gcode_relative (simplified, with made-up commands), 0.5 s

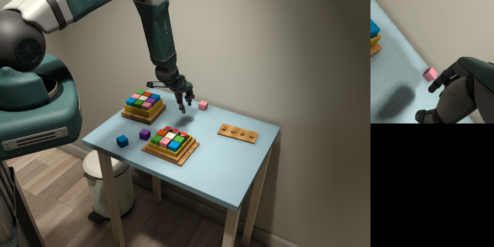R 565 278 84, 13 -7 -99, 79 61 6, 23, tips 15 20 124, 16 74 126, 7 43 74. Base. Camera 103 -634 743, 36 72 -59, 90 -44 2

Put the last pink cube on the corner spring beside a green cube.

G91 G1 X89.1 Y51.1 Z-9.0 A1.5 B-1.0 C-0.6 S23.2
